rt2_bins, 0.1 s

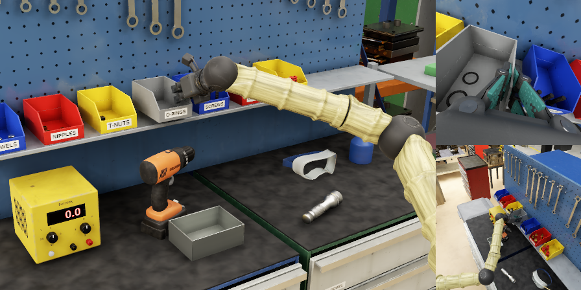R 810 -804 332, 62 -62 -47, -71 -71 0, 3. Camera 383 798 877, 18 -90 -39, -98 -20 2

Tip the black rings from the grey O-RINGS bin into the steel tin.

0 117 140 131 128 128 128 254
